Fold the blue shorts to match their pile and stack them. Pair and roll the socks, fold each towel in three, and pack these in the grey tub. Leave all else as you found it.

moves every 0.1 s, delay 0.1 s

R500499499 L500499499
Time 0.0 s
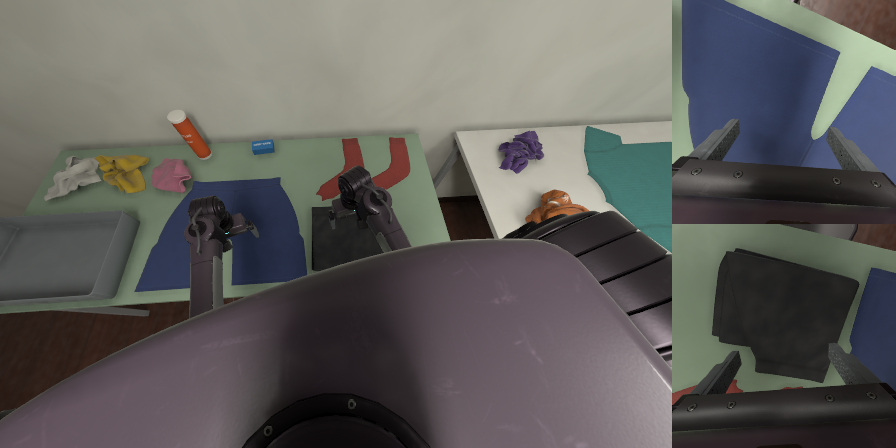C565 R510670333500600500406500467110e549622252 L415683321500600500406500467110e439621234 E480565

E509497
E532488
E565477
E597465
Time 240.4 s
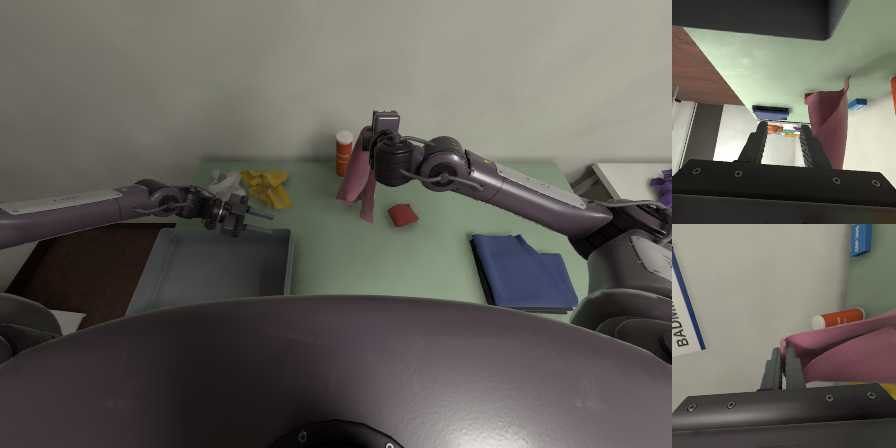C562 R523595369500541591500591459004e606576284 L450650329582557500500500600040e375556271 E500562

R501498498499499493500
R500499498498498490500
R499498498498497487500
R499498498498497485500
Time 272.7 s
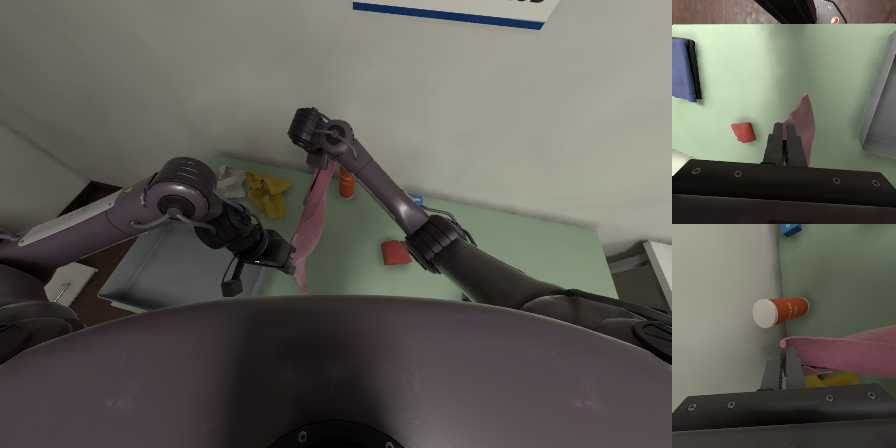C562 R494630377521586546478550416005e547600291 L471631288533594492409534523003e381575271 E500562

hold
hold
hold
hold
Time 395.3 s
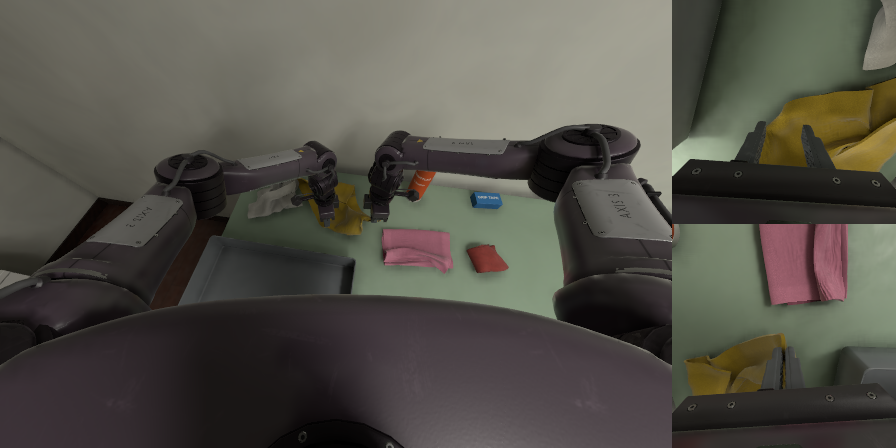C562 R530665341500600499496499400004e584561305 L489680350499600500485500599044e439576307 E500562

L495520503500511499500
L497522502501510499500
L498521500501507500500
L499516499500504500500
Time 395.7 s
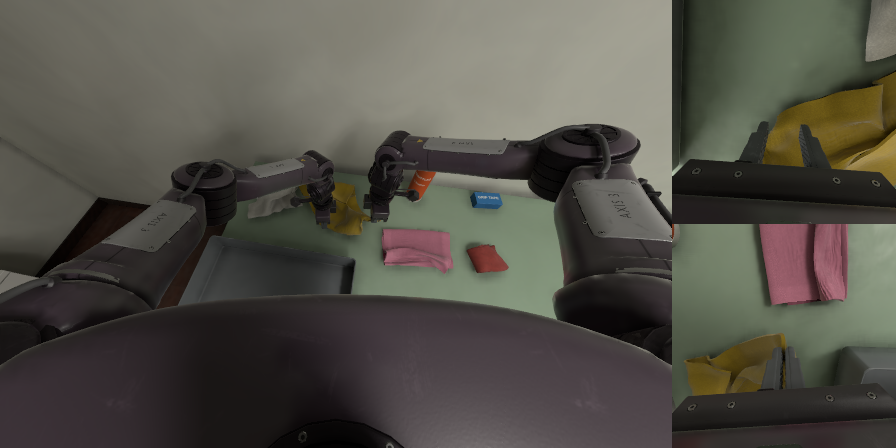C562 R530665341500600499496499400004e584561305 L487690351500600500499500600038e444580305 E500562

L499511499500502500500
L499505499
hold
hold
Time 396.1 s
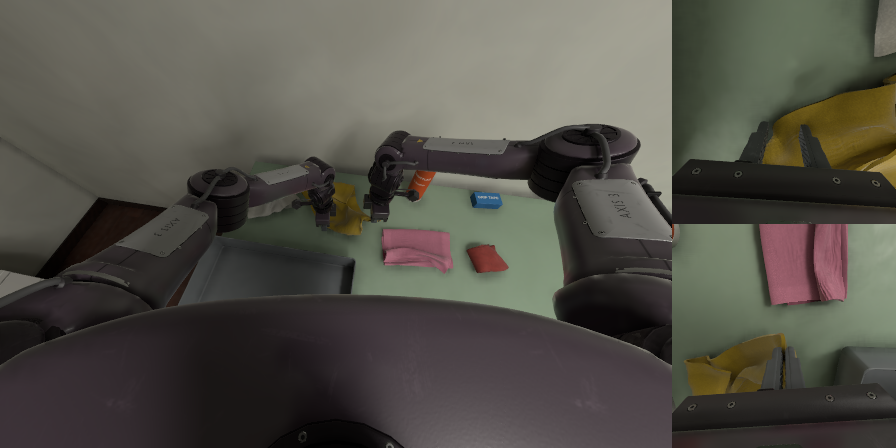C562 R530665341500600499496499400004e584561305 L487693351500600500501500600038e447582304 E500562

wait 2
L499500498
L499501498
L499501498
L499501498
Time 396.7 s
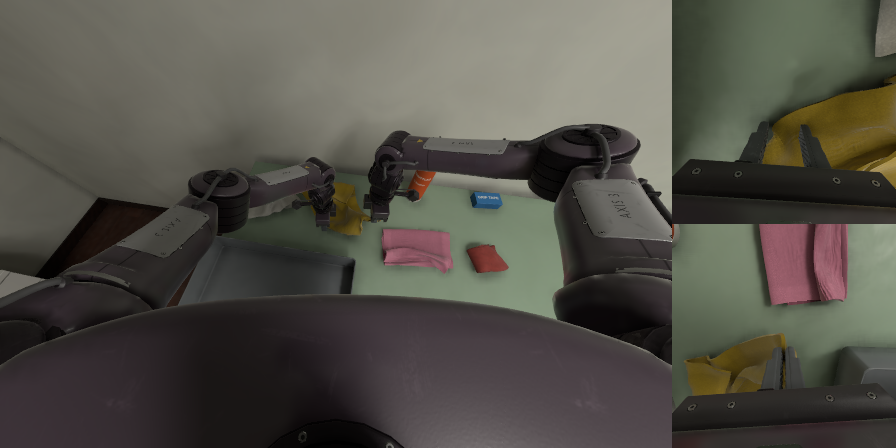C562 R530665341500600499496499400004e584561305 L487694351500600500501500600038e447582304 E500562

hold
L499500498
hold
hold
L499500498500500500462
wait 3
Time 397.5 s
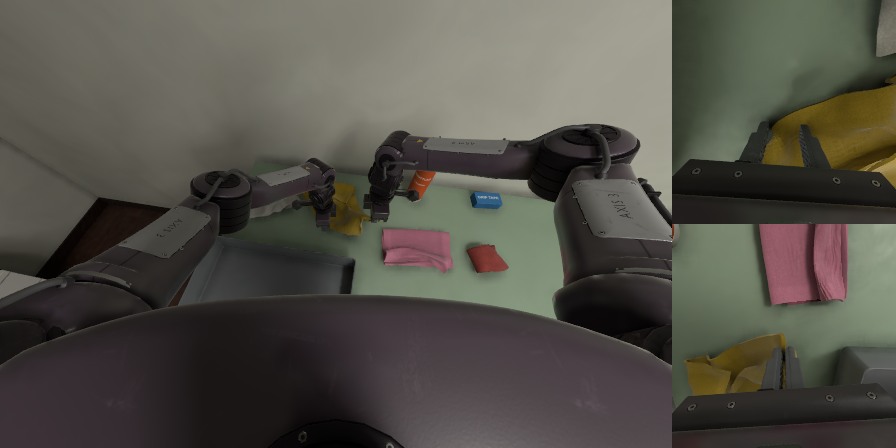C562 R530665341500600499496499400004e584561305 L487694352500600500501500600038e448583304 E500562

hold
hold
hold
hold
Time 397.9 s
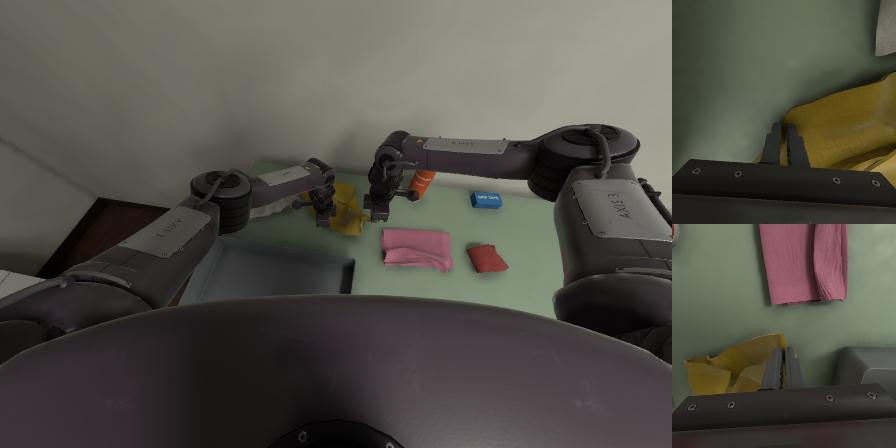C562 R530665341500600499496499400004e584561305 L487694352500600500501500600004e448583304 E500562

hold
L499501497
hold
hold
hold
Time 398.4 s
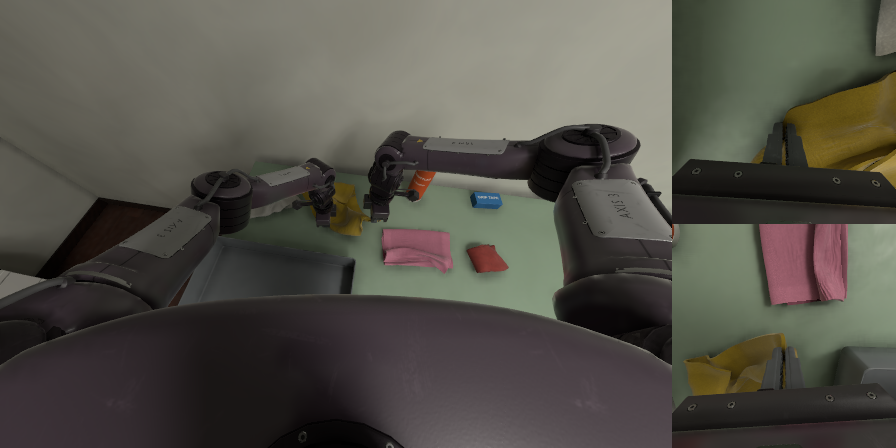C562 R530665341500600499496499400004e584561305 L487694352500600500501500600004e448583304 E500562

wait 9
R500497501501500500500 L497491496
R500494503503499500500 L495481496501500500500
R499490504505498500500 L493470497502500500500
R499487504506498499500 L492463496502500499500
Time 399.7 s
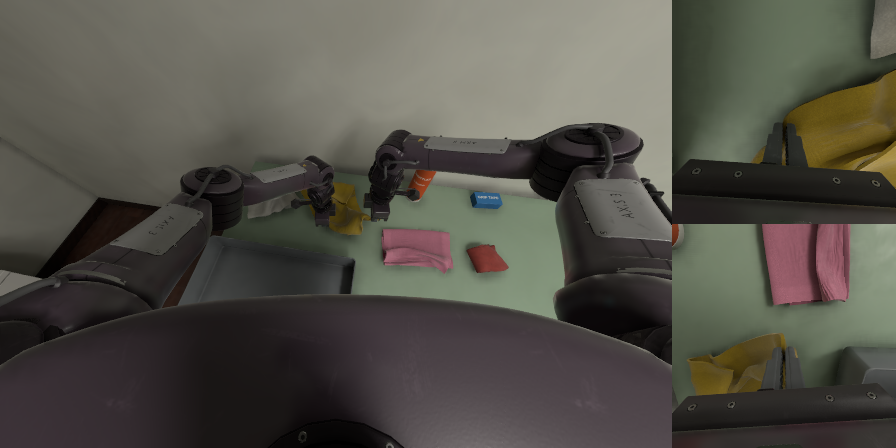C562 R530663342500600502497502400004e585559304 L486689351500600502501498600004e439579306 E500562

R499485505506499499500 L492460497503500499500
R499484506507499500500 L493460497504500500500
R499483506507499500500 L494460498504499500500
R500481505507499500500 L494461500505499500500
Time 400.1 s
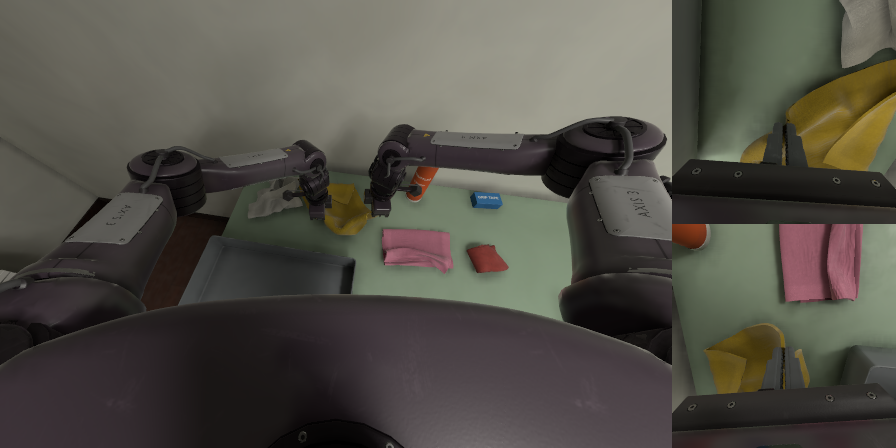C562 R530657345500599512499512401003e589556304 L484672350501600507501493600004e426571307 E500562

R499478505508499500500 L494461501507500500500e483479502
R498475504509500499500 L494460500508500500500
R498472504509500499500 L494460500509500500500
R497470505509500500500 L494460501511500500500
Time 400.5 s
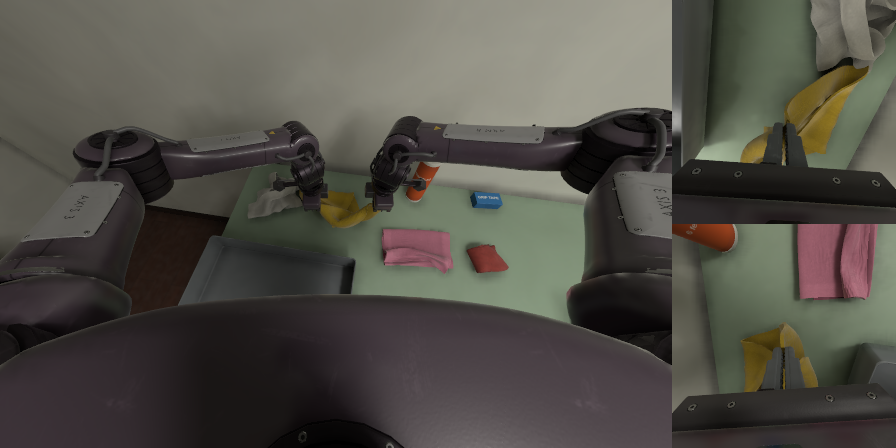C562 R529647347501597524500524403003e592551302 L481654351501598518500482598004e416562307 E500562

R497469505510500500500e505486498 L495460501512500500500
R498467504510500500500e504483499 L495459501512500500500
R498465505510500500500 L495459502512500500500e489478497
R497465505510500500500 L495460502512500501500e492471499
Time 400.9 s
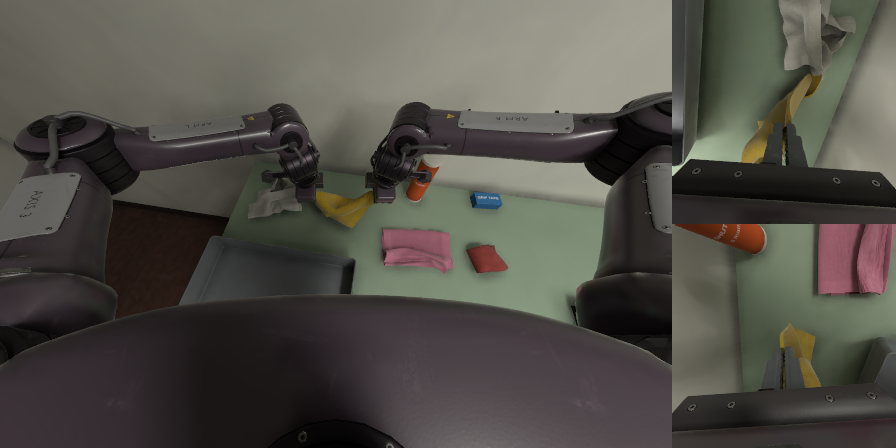C562 R528633350500593538500538407003e595544301 L479637352501594535500465594004e409553305 E500562

R497465505510500500500 L496459502512500501500e494470499
R498465505510500500500 L496459502511500500500e494468496
R497465505510500500500 L495460502510500500500e496465495
R497464505510501500500e499483497 L495459502510500500500e495467493
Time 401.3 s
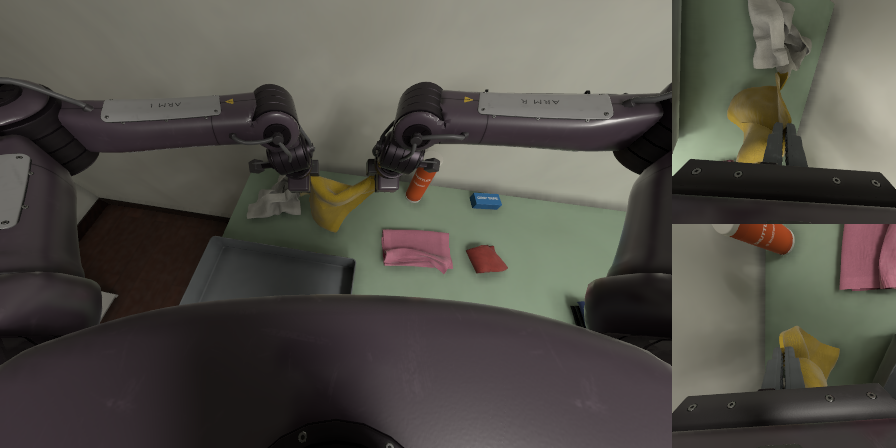C562 R527618353500586551500551414003e596538299 L477619353501586551501449586003e406539303 E500562

R497462505510500500500e497475497 L496458503511500500500e498466492
R497462504510500499500e496471495 L496459504511500500500e499469492
R497461505510500500500e495471494 L496459505510500500500e499469489
R497460505510500500500e495471492 L496459505510500500500e498473489
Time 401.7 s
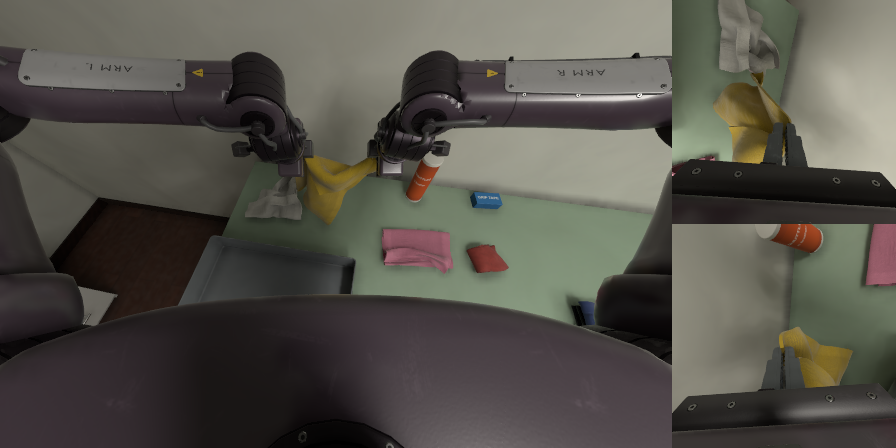C562 R526601356501577563500563423003e595526297 L475601356501577564501436577003e405524299 E500562

R497459505511500500500e495472491 L497458505511500500500e498476488
R497458505511500500500e496476491 L497458506511499500500e499475487
R497457505511500500500e495474489 L496458507511499500500e499478487
R498458505511500500500e495476489 L497460506510500500500e497485489
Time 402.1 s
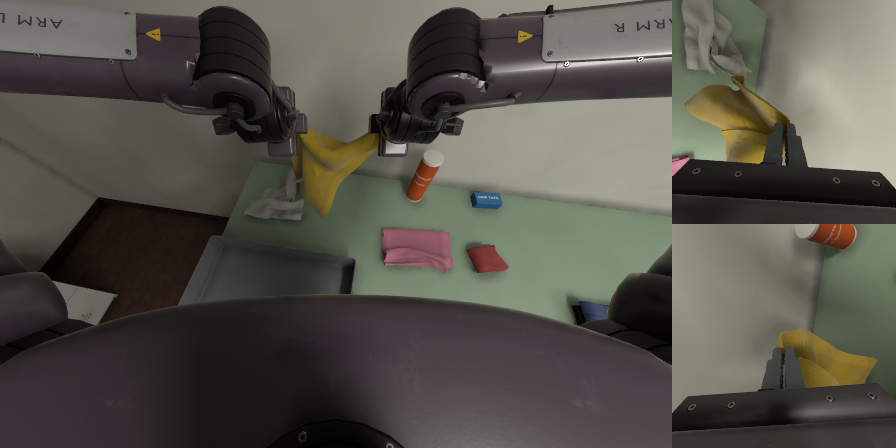C562 R525583359500566575500575434003e593513292 L473583359501566575500425566003e404513293 E500562

R498467504508500500500e497485492 L498468505508500500500e496492492
R498477503506500500500 L499478503506500500500
R499488502 L500488502
R500496500 L500496500
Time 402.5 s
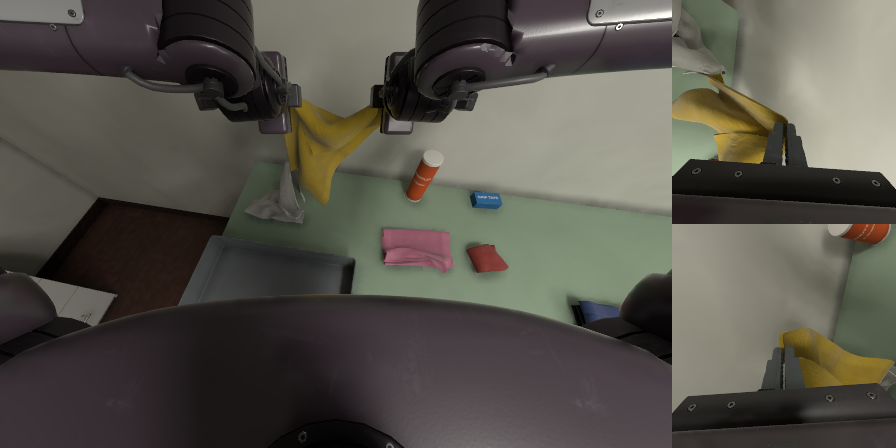C562 R524570361500557582500582443003e593509290 L473571361501558581500419558003e403510291 E500562

L500499499501500500500
hold
hold
hold
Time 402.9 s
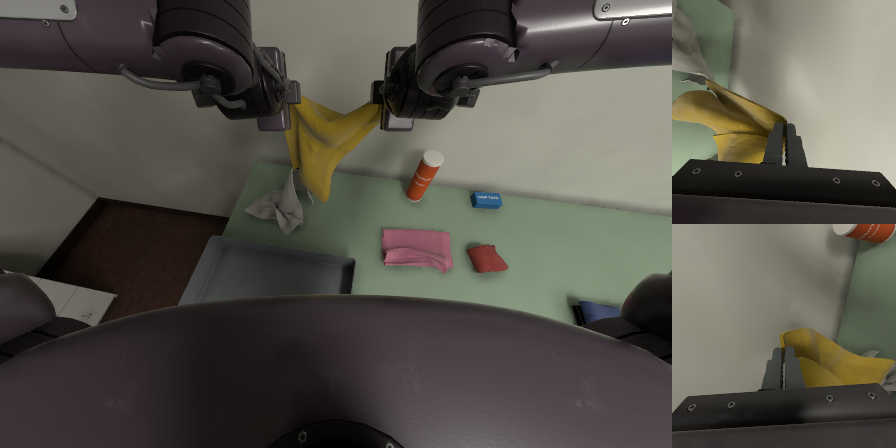C562 R524570361500557582500582443003e593509289 L472571361501558582500418558003e403510290 E500562

hold
L501499498
hold
hold
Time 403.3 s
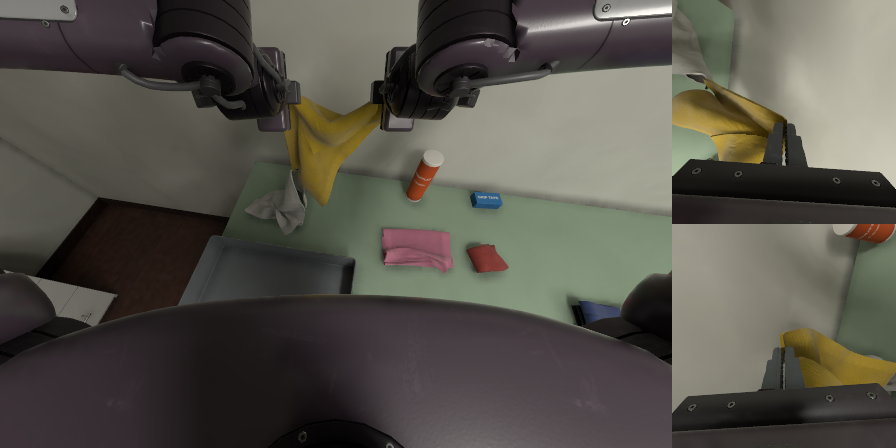C562 R524570361500557582500582443003e593509289 L473571361501558582500418558003e403510290 E500562

L501499498
hold
hold
hold
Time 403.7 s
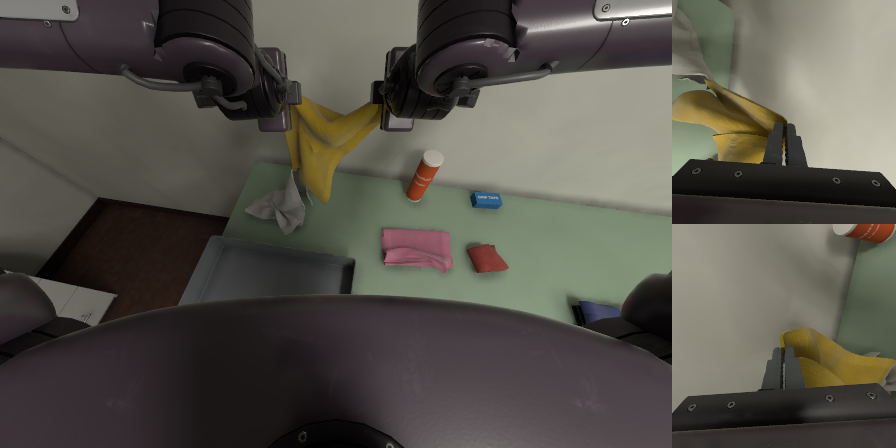C562 R524570361500557582500582443003e593509289 L473571361501558582500418558003e403510290 E500562

hold
hold
hold
hold
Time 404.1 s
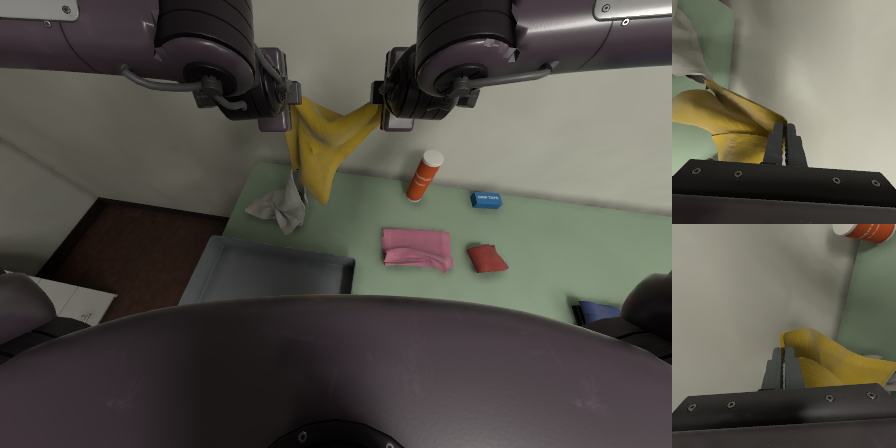C562 R524570361500557582500582443003e593509289 L473571361501558582500418558003e403510290 E500562

hold
L500499499
hold
hold
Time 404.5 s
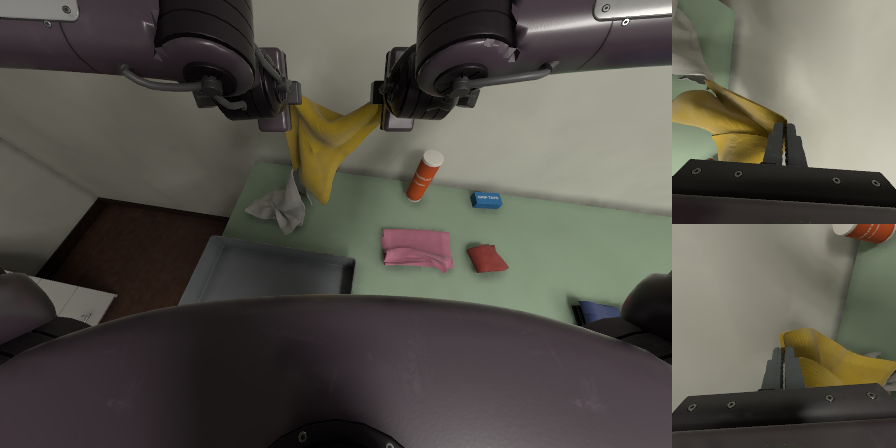C562 R524570361500557582500582443003e593509289 L473571361501558582500418558003e403510291 E500562

hold
hold
hold
hold
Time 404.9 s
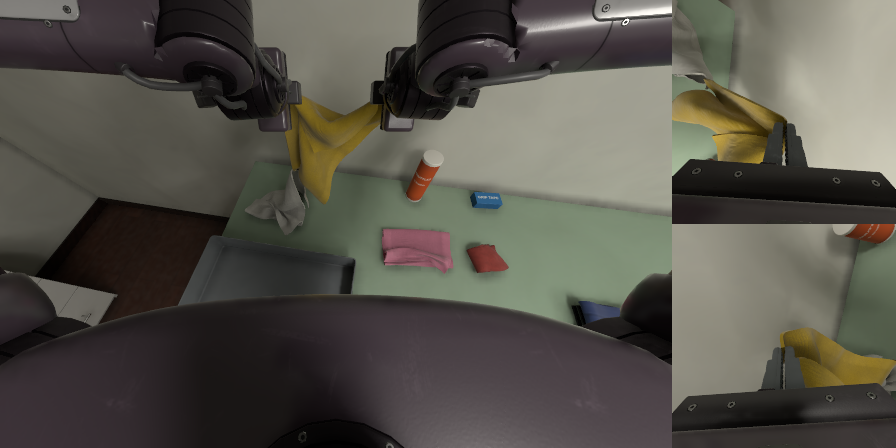C562 R524570361500557582500582443003e593509289 L473571361501558582500418558003e403510290 E500562

hold
hold
hold
hold
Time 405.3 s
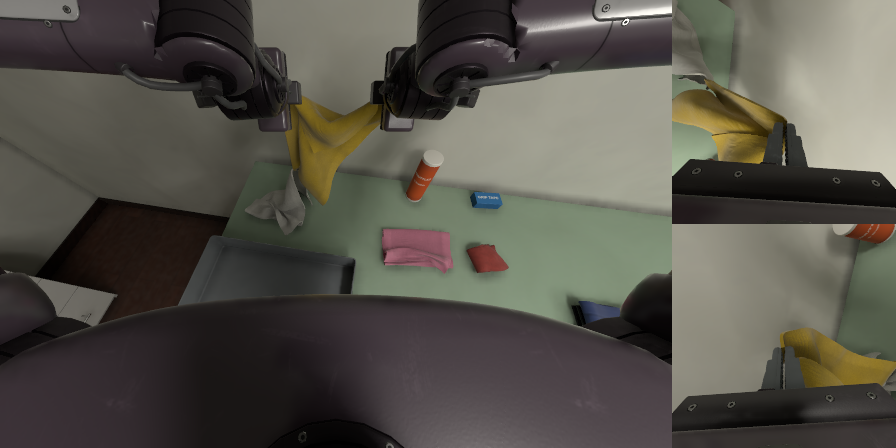C562 R524570361500557582500582443003e593509289 L473571361501558582500418558003e403510290 E500562

hold
hold
hold
hold
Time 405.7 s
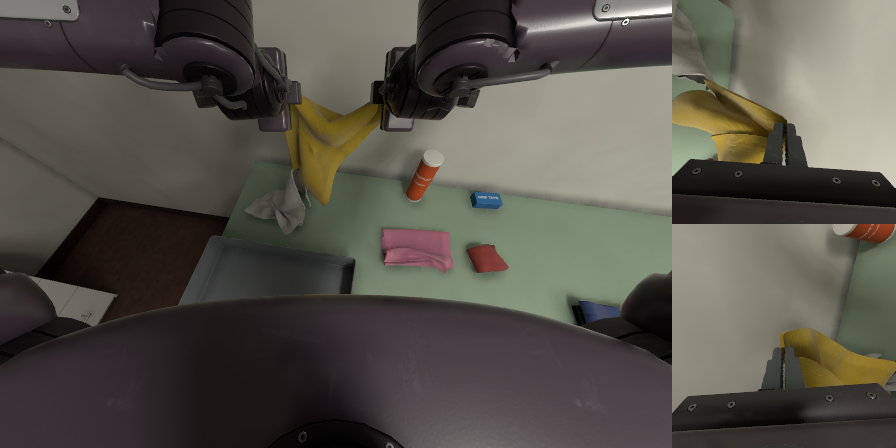C562 R524570361500557582500582443003e593509289 L473571361501558582500418558003e403510290 E500562

hold
hold
hold
hold
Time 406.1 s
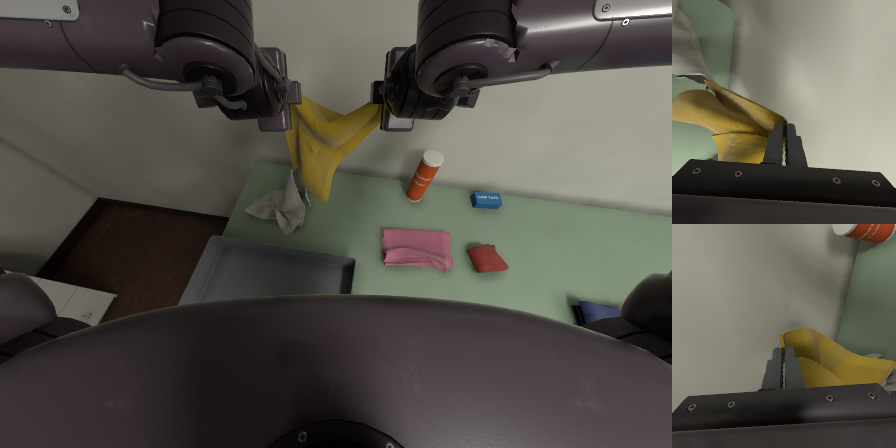C562 R524570361500557582500582443003e593509289 L473571361501558582500418558003e403510290 E500562

R500518498 L501518498
R501538498 L502537498
R501548500e493519517 L502548500e508518516
R501548500e492519516 L501547500e508518515
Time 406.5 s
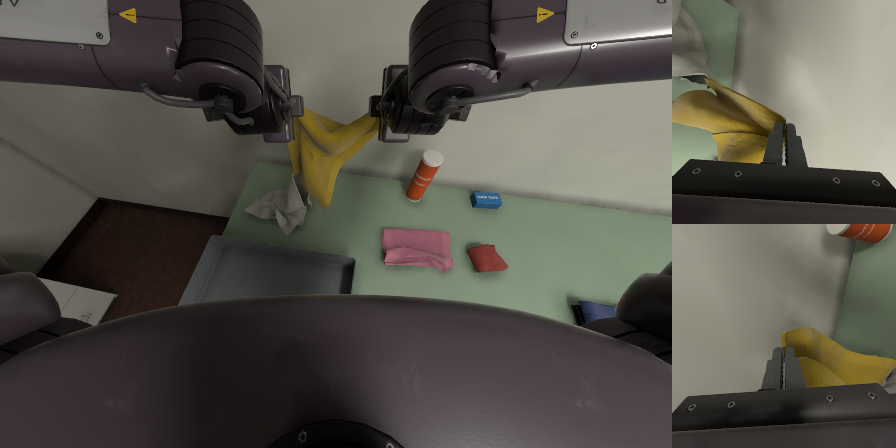C562 R524581361500557582500582443003e591514294 L473581361501557582500418557003e405515296 E500562

R500536499 L500535498
R503510497 L503511497
R520445497 L521446498e514475495
R537389497 L538389497e526451485
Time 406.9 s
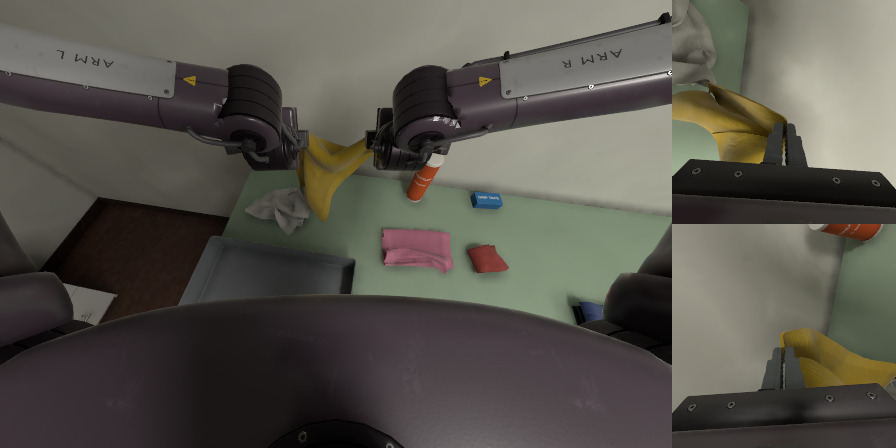C562 R526591360501558582500582442003e596515290 L475591361501558581500419558003e409515296 E500562

R534405493 L535404492e524458484
R520456493501500500500 L520455493e515479491
R504489502 L504489502e506493497
R496499507 L495500507
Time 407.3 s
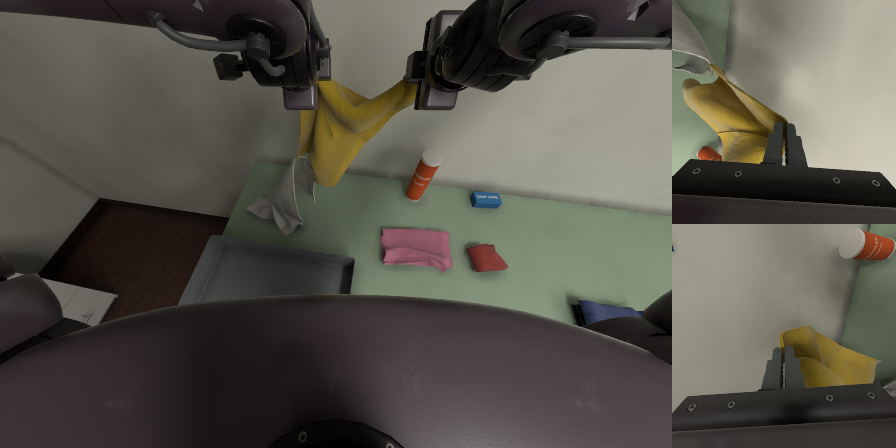C562 R536559361500557582500582443003e603510280 L486559361500557582500418557003e414502294 E500562

hold
hold
hold
hold
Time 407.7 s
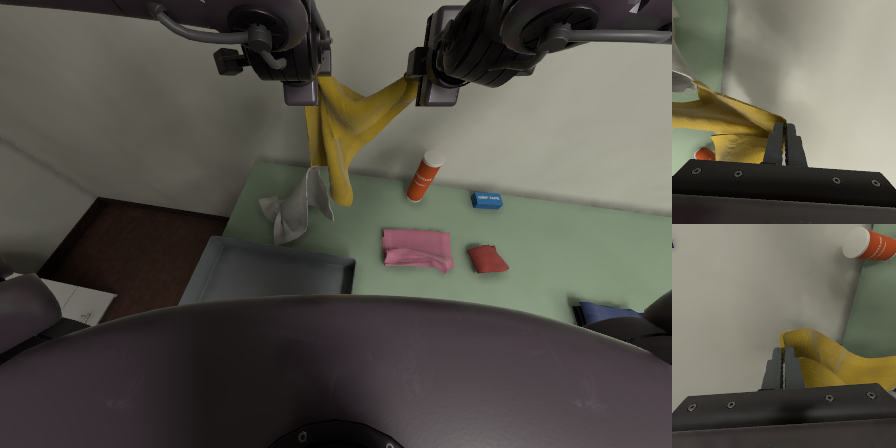C562 R537559361501557582500582443003e605509277 L486560361501558582500418558003e416502291 E500562

hold
hold
R498501502 L498501502
R497500502 L497501502
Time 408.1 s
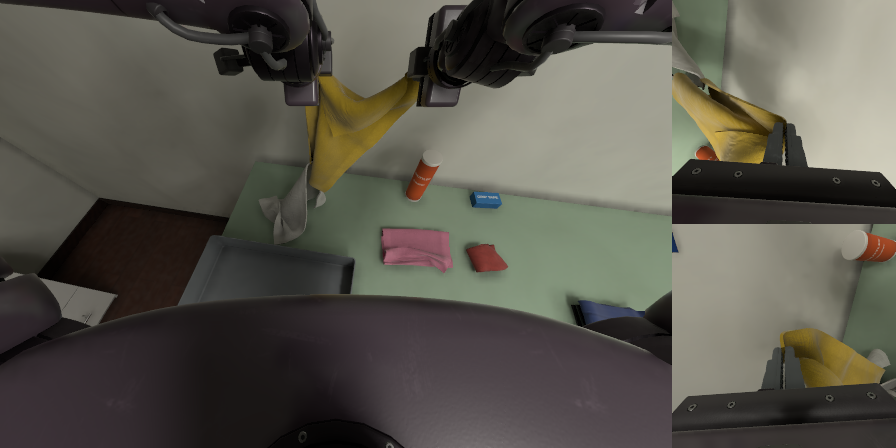C562 R537559361500557582500582443003e604510279 L486559361500557582500418557003e415502292 E500562

L498500500
hold
hold
hold
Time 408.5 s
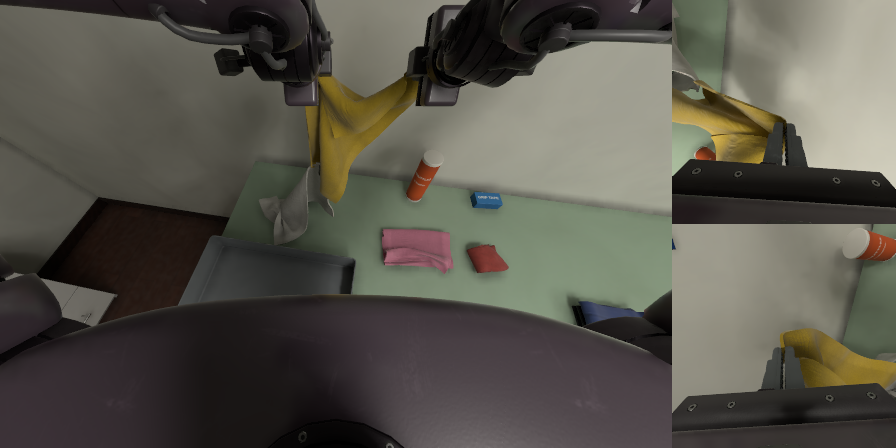C562 R537559361500557582500582443003e604509278 L486560361501558582500418558003e416502292 E500562

hold
hold
hold
hold
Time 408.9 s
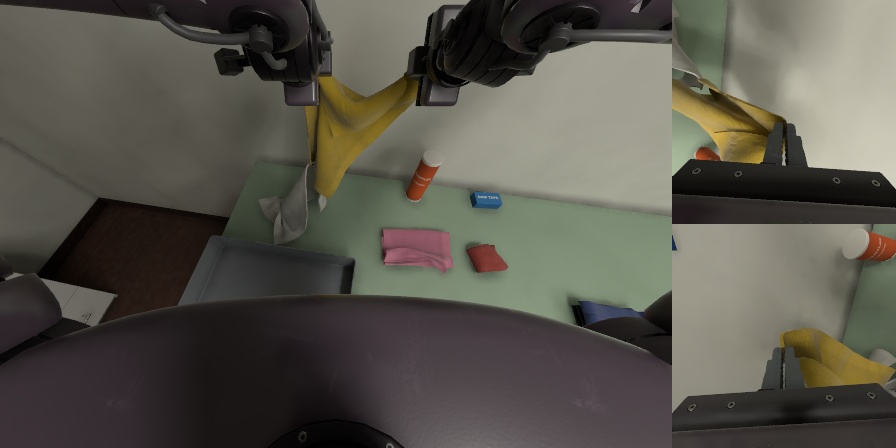C562 R537559361500557582500582443003e604509278 L486559362500558582500418558003e415502292 E500562

hold
R499499498
hold
hold
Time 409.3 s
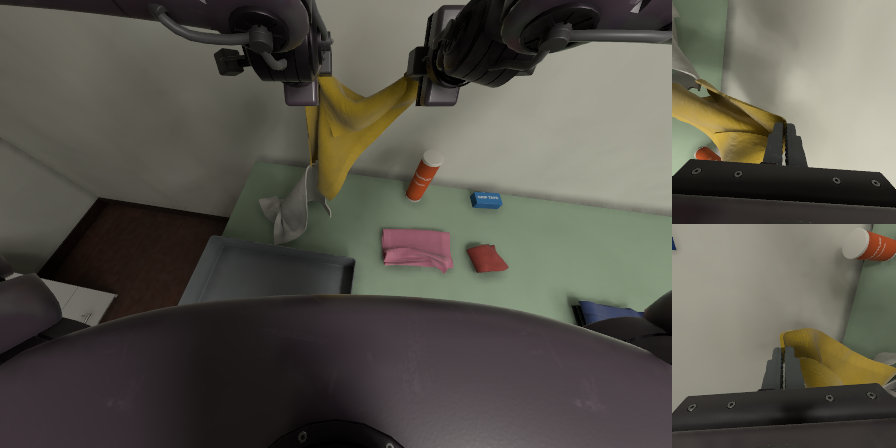C562 R536559361500557582500582443003e604509279 L486559362501558582500418558003e415502292 E500562

hold
hold
hold
hold
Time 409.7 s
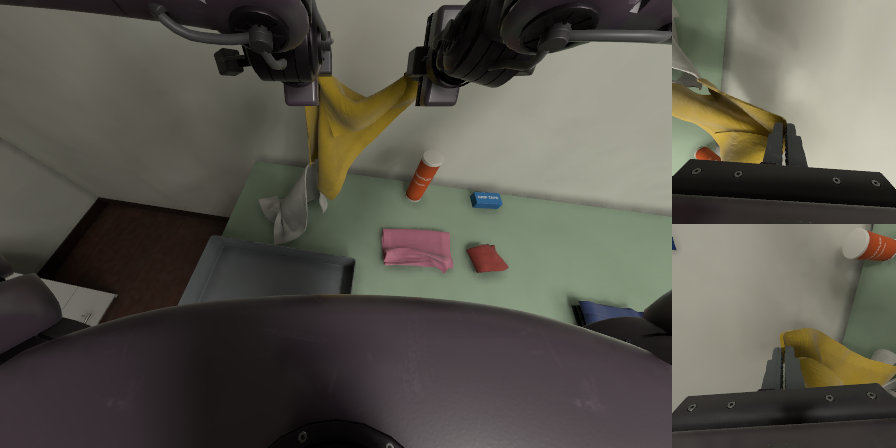C562 R536559361500557582500582443003e604509279 L486559362501558582500418558003e415502292 E500562

hold
hold
hold
hold
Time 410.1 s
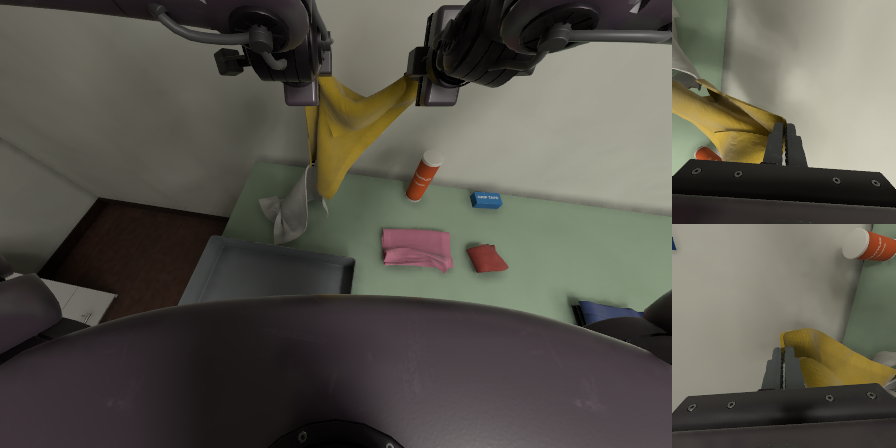C562 R536559361500557582500582443003e604509279 L486559362501558582500418558003e415502292 E500562

hold
hold
hold
hold
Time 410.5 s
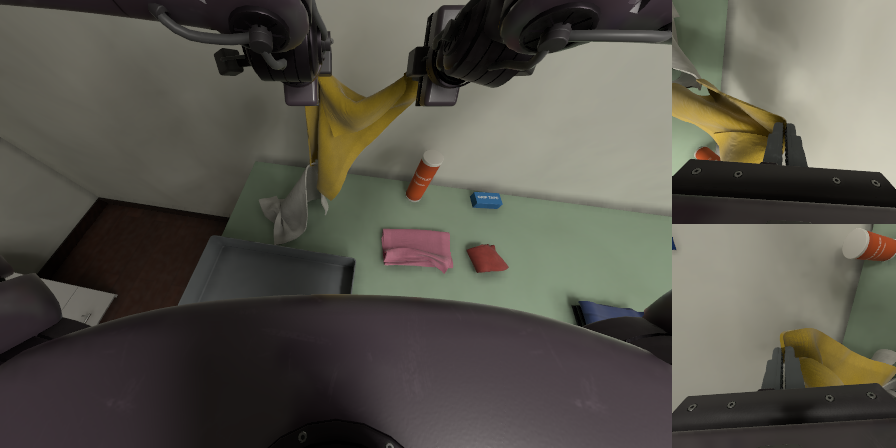C562 R536559361500557582500582443003e604509279 L486559362501558582500418558003e415502292 E500562

hold
hold
hold
hold
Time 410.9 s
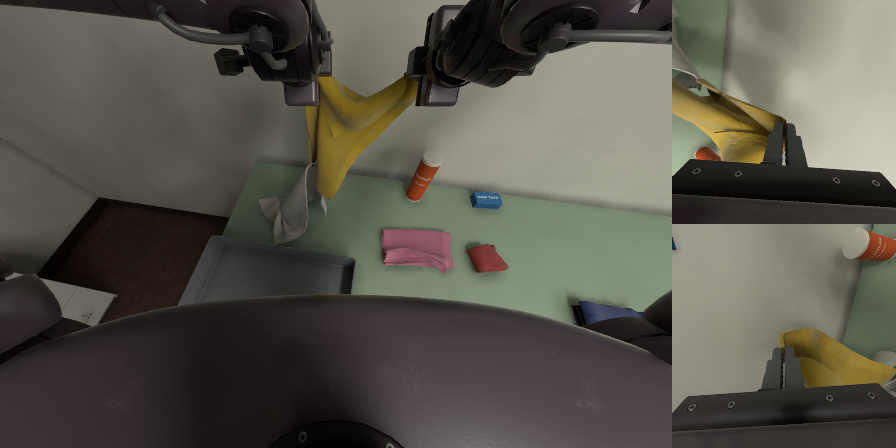C562 R536559361500557582500582443003e604509279 L486559362501558582500418558003e415502292 E500562

R499505499499500500500 L500509500498500500500e503500502
R499511499497500500500 L500521501496500500500e504503505
R499517500495500500500 L499533502494500500500e504511510
R499521501494500500500 L500541503492500500500e503517514
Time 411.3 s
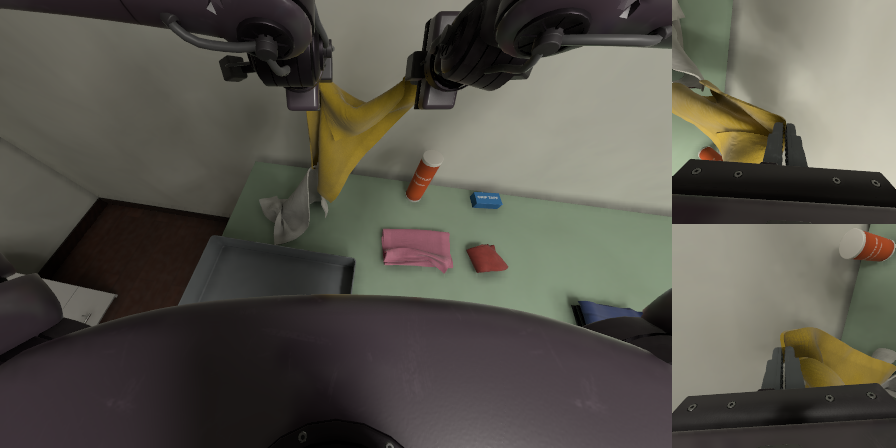C562 R536563361500560580500580440003e604511280 L486566362500561579500421561003e417504294 E500562

R499522500494500500500 L500544503491500500500e504519515
R499522499494500500500 L499544502491500500500e504519514
R499522498494500500500 L500543501491501500500e504520514
R499521498494500500500 L500542501490501500500e505521514
